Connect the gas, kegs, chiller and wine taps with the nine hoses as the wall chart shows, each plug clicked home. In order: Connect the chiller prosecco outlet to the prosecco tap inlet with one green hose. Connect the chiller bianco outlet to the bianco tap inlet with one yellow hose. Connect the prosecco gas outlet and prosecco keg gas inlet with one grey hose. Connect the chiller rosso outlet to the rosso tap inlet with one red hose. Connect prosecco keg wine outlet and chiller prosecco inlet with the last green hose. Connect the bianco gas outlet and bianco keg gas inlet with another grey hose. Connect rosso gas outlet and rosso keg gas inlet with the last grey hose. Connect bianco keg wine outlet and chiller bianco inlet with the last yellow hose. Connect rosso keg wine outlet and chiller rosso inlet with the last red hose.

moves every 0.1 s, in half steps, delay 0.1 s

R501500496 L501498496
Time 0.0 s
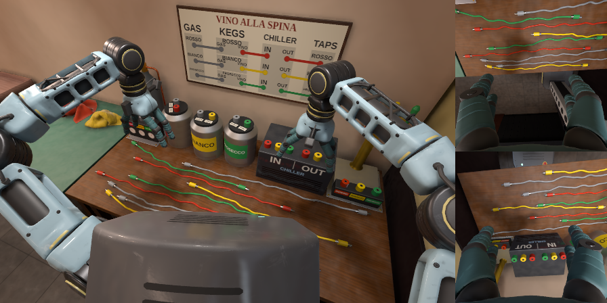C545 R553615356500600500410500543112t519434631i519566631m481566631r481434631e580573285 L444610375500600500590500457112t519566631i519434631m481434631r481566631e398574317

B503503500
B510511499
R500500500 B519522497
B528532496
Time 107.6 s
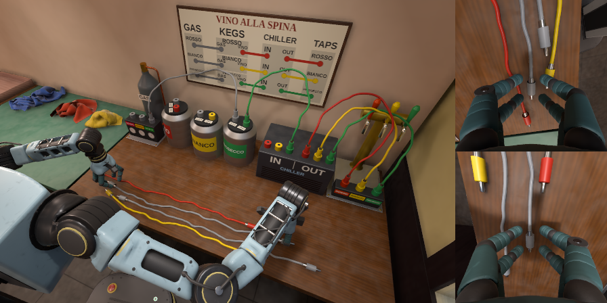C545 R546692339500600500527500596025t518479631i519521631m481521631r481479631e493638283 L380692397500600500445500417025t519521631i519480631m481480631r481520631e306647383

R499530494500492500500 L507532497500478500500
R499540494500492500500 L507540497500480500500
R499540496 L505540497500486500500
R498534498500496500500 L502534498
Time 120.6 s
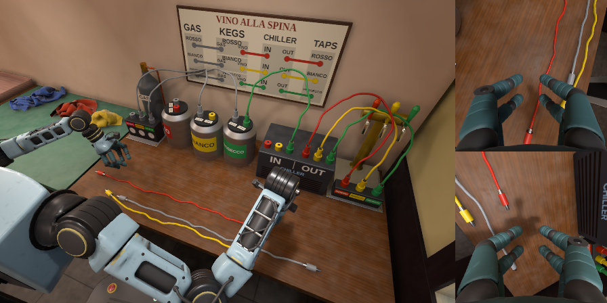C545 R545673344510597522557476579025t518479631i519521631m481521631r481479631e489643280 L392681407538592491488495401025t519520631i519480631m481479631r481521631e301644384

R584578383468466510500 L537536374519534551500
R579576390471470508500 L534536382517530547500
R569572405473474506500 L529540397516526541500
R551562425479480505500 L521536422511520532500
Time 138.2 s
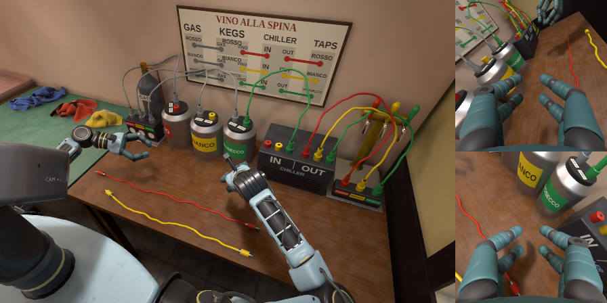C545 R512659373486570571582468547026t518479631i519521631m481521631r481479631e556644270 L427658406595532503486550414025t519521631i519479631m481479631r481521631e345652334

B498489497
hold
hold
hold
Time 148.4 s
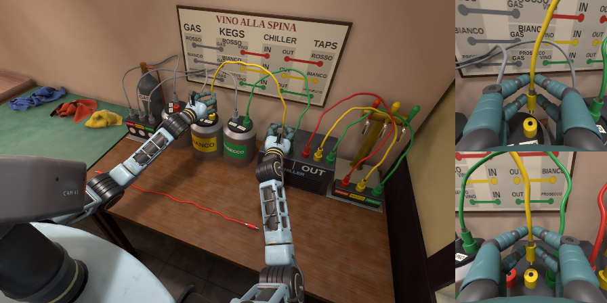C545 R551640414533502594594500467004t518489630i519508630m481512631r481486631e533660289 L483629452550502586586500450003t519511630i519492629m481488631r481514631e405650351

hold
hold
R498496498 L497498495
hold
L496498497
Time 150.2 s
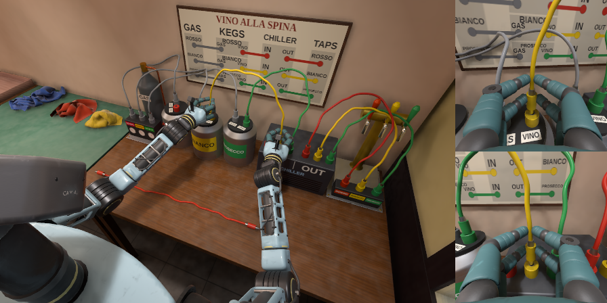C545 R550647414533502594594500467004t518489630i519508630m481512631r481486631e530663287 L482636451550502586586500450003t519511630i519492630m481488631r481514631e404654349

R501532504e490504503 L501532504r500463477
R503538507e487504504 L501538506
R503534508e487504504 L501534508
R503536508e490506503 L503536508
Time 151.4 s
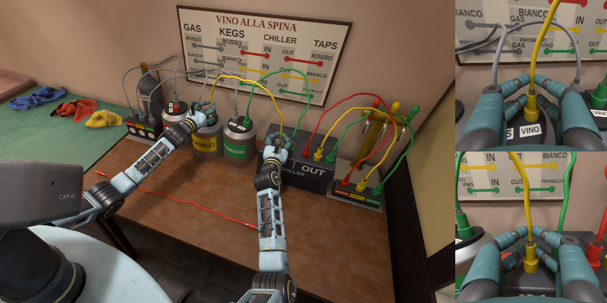C545 R550650414533502594594500467004t518489630i519508630m481512631r481486631e529664287 L482639451550501586586500450003t519511630i519492630m481488631r481514631e405655348

hold
hold
hold
hold
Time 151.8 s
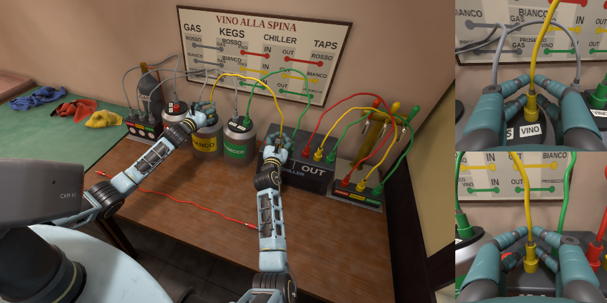C545 R550650414533502594594500467004t518489630i519508630m481512631r481486631e529664287 L482639451550501586586500450003t519511630i519492630m481488631r481514631e405655348

R500502500t500521489i500470479m500465478r500536477 L498500500t500479489i500531480m500535478r500465478
R500498500t500512494i500481489m500476487r500525487 L498498500t500487494i500520489m500523487r500475487
Rt500499499i500500498m500496497r500506496 L498496500t500501499i500500498m500504497r500494497
R498498498t500491501i500511501m500507500r500494500 L496496497t500509501i500489501m500492500r500506500
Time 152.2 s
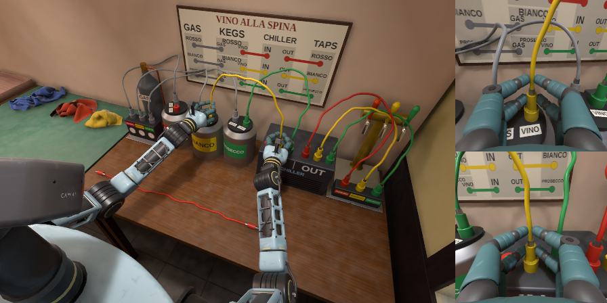C545 R550650414533502594594500467004t518488630i519509630m481513631r481486631e529664287 L482639451550502586586500450004t519511630i519491629m481487631r481515631e405655348

R494496487t500490502i500513502m500509501r500493500 L492496489t500510501i500487502m500491500r500507500e486502500
R488496470t500491502i500513502m500509501r500493500 L482496473500500502500t500510501i500487502m500491500r500506500
R478494446500498498500t500496501i500506501m500505500e513516455 L465492448495500505500t500504500i500494501m500495500
R470496427499496496500t500499500m500501500r500499500e519520438 L446492427491502509500t500501500m500499500r500501500
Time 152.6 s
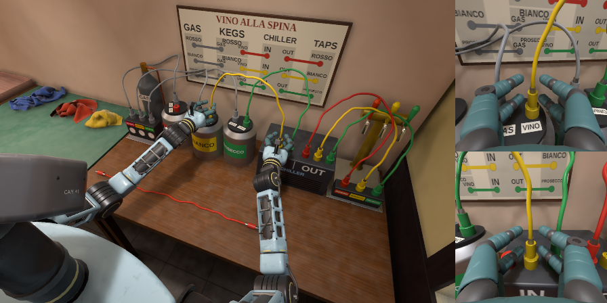C545 R549649410533503594594500467026t518479631i519521631m481521631r481479631e530665283 L480639448550503587587500450027t519522631i519479631m481479631r481521631e400657347

R462500416491492491500t500501500e541508427 L423494418483508518500
R456508417478486485500e559490426 L401502419476514529500r500499500
R452520426462480480500e582464439 L381514430470522542500
R451532436447474476500 L365524442464528549500t500499500
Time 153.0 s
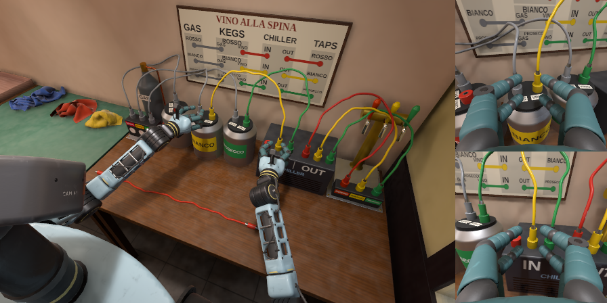C545 R542650397527510596596490474026t518480631i519521631m481521631r481479631e538665271 L465639435553520582583506445026t519521631i519479631m481479631r481521631e379657347

R450538444437470473500 L356530451462532555500
R452542444433468472500 L351530456461532557500
R454544445433466472500 L350532460464534555500
R458544443433464474500 L352538464466536556500
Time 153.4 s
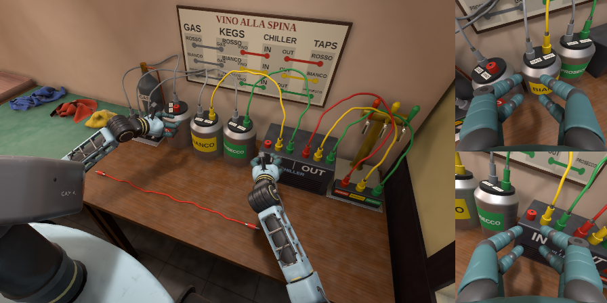C545 R534658388515540590595470497026t518480631i519521631m481521631r481479631e551654268 L441646428554553565568517429025t519520631i519479631m481479631r481521631e354642347

R464546444435462474500 L355548469470542554500
R468548443437458477500 L358558473472544553500
R472550441438454479500 L362568476477548549500
R474550442440452483500 L364574478479550547500
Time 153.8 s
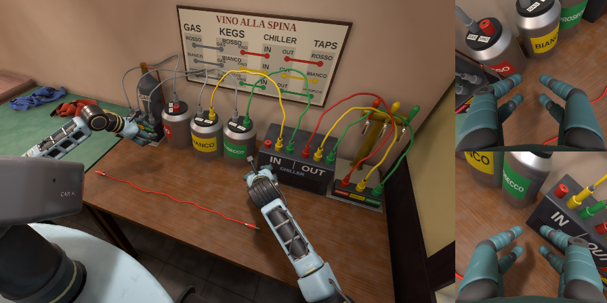C545 R527667378504568573587461531026t518480631i519521631m481521631r481479631e557646270 L417656423547577542543522412025t519520631i519479631m481479631r481521631e343632343

R476550442440452483500 L364576478481550548500
R476552442440452483500 L366578478481550548500
R476552442440452483500 L366580478481550550500
R476552442442450483500 L368582479481550550500
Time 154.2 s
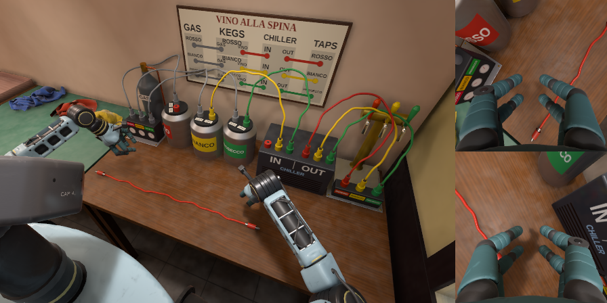C545 R523676368496589546570470564026t518480631i519521631m481521631r481479631e557643274 L394670419533592521510519402025t519520631i519479631m481479631r481521631e339629340

R476554444442450483500 L368582479483550548500
R476556444444452484500 L372582477483548548500
R477554450450458485500 L386578479484544542500
R480552459457466488500 L406572482487536536500
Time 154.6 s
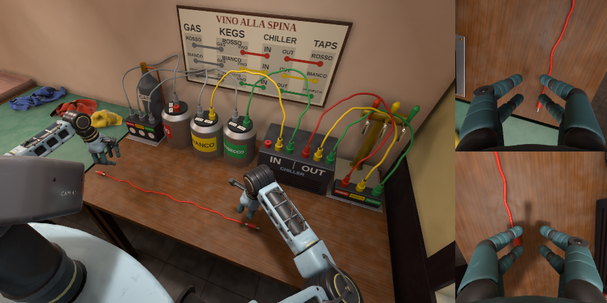C545 R519686358497599515547489588026t518480631i519521631m481521631r481479631e554642282 L372684415512599506478508403025t519520631i519479631m481479631r481521631e339629340

R488544470469476491500 L433558486490526527500
R493534481481486495500 L457544492495516518500
R498520488
R499510494 L493510495
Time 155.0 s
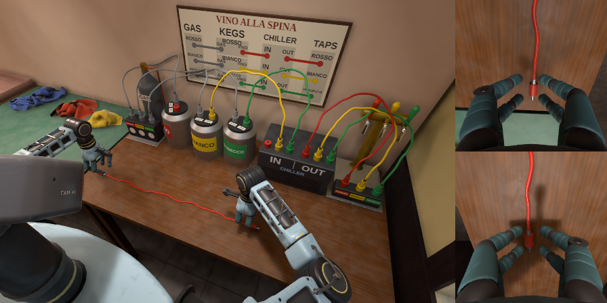C545 R517692354500600500537500593026t518480631i519521631m481521631r481479631e551644286 L363692414500600501466501406025t519520631i519479631m481479631r481521631e340630340

L499502496500500502500
hold
hold
hold
hold
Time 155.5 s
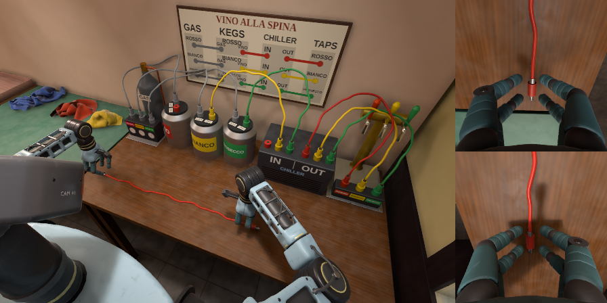C545 R517693354500600500537500593026t518480631i519521631m481521631r481479631e551644286 L363693414499600500466500406025t519520631i519479631m481479631r481521631e340631340

L502496498
R502500498 L504496499
R504500499
hold
hold
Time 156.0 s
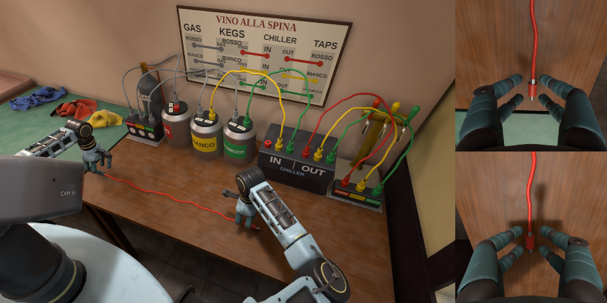C545 R517693354500600500537500593026t518480631i519521631m481521631r481479631e551644285 L363693414499600500466500406025t519520631i519479631m481479631r481521631e340631341

hold
R501506494500494500500 L503506496500506500500
R499514494500490500500 L503516494500510500500
R499528492500488500500 L503528492500512498500
R501536494500490500500 L501536492500510498500
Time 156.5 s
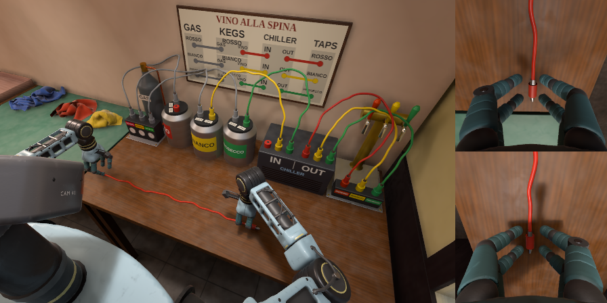C545 R517694354500600500533500594026t518480631i519521631m481521631r481479631e551644285 L363694414500600500463500407025t519520631i519479631m481479631r481521631e340631340

R501536494 L501536494
R501530496 L501530496500504500500
R501520496500498500500 L501518496
hold
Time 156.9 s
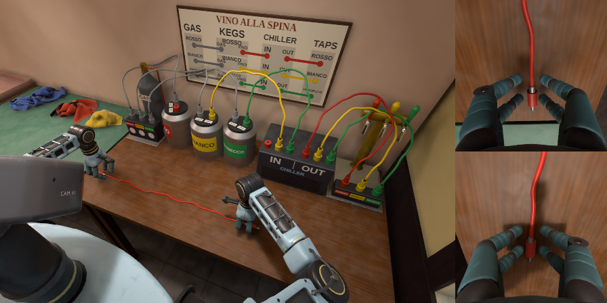C545 R517700353500600500530500595026t518480631i519521631m481521631r481479631e551646284 L363700413500600500460500409025t519520631i519479631m481479631r481521631e341633340

hold
hold
R502500500502506500500t500505500i500494500m500494500r500506500 L500498498500494500500t500495500i500506500m500505500r500495500
R502500502502510500500i500489500m500490500r500510500 L502498500500488500500t500497500i500503499m500503499r500497499
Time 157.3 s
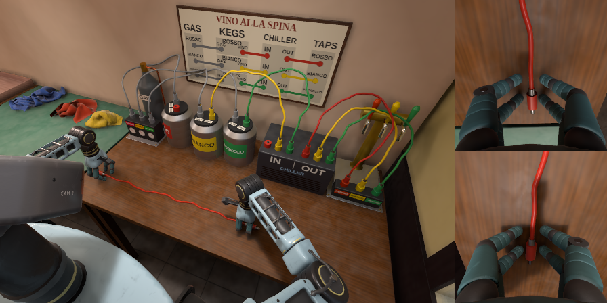C545 R517701353500600500530500595024t518480631i519520631m481520631r481480631e550646284 L363701413500600500460500408024t519520631i519480631m481480631r481520631e341633340

R502500502502510500500t500505500i500493500m500495500r500505500 Lt500491497i500515495m500515495r500485495
R502500500t500505500i500495500m500495500r500505500 Lt500483492i500527487m500527487r500472487
Rt500501499m500498499r500502499 L500498498t500477489i500534480m500534481r500466480
Rt500509496i500486494m500484494r500516494 Li500527483m500532481r500467480
